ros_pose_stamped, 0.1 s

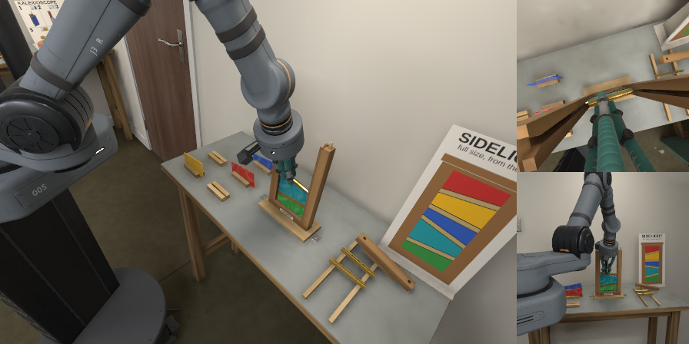R 550 309 153, 16 36 -92, 99 -1 17, 14. Base. Camera 627 -220 591, -23 74 -63, 94 34 7
pose: {position: {x: 0.5497, y: 0.3086, z: 0.1529}, orientation: {x: -0.687, y: -0.699, z: -0.189, w: 0.069}}
gripper: {position: 0.0143}
base: {forward: 0.0000, left: 0.0000, turn_left: 0.000}

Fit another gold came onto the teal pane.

pose: {position: {x: 0.5500, y: 0.3091, z: 0.1488}, orientation: {x: -0.694, y: -0.691, z: -0.189, w: 0.071}}
gripper: {position: 0.0097}
base: {forward: -0.0001, left: 0.0000, turn_left: 0.000}
